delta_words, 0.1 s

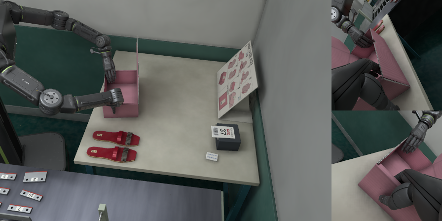R -206 1196 1155, 1 100 -8, -16 8 98, 4, tips 16 36 103, 18 52 105, 4 52 104, -11 51 102, -23 50 92. L -270 1181 1436, 13 99 8, -22 -5 97, 81, tips 12 12 102, 17 -89 104, 3 -91 105, -11 -91 101, -24 -89 85. Base. Camera 2045, 4 71 70, 100 -6 0

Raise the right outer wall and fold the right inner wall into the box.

R down 1 tipaway 0 close 4t500519490i499488496m500495498r500498499l500500500 L left 1 away 1t500500500i500498499m500499500r500500500l500500500 B500500500
